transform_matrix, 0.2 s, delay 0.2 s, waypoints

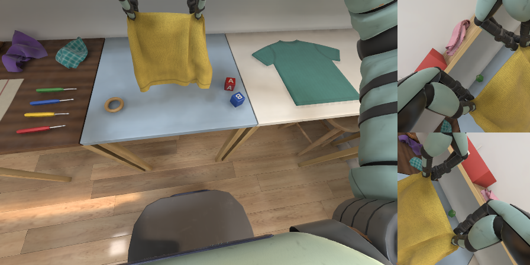R 546 -58 316, 21 -1 -98, 89 41 19, 0, tips 13 29 105, 18 42 105, 2 39 105. L 546 64 317, 21 0 -98, -97 13 -21, 0, tips 13 -31 104, 18 -42 106, 4 -40 105. Base. Head -9 49. Camera 214 -12 452, 41 -10 -91, -14 -99 4
right matrix: -0.403 0.890 0.213 0.546 0.911 0.413 -0.005 -0.058 -0.093 0.192 -0.977 0.316; gripper: 0.000; thumb: 0.013 0.029 0.105; index: 0.018 0.042 0.105; middle: 0.002 0.039 0.105
left matrix: -0.130 -0.968 0.215 0.546 -0.991 0.133 -0.003 0.064 -0.025 -0.213 -0.977 0.317; gripper: 0.000; thumb: 0.013 -0.031 0.104; index: 0.018 -0.042 0.106; middle: 0.004 -0.040 0.105
base: 0.000 0.000 0.000
head: -0.150 0.849

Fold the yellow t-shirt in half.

right matrix: -0.406 0.890 0.207 0.548 0.910 0.415 -0.003 -0.058 -0.089 0.187 -0.978 0.355; thumb: 0.015 0.054 0.095; index: 0.016 0.026 0.098; middle: 0.004 0.032 0.101
left matrix: -0.131 -0.969 0.210 0.547 -0.991 0.134 -0.004 0.064 -0.025 -0.209 -0.978 0.355; thumb: 0.016 -0.053 0.094; index: 0.016 -0.027 0.098; middle: 0.004 -0.033 0.101
base: -0.001 0.000 0.000
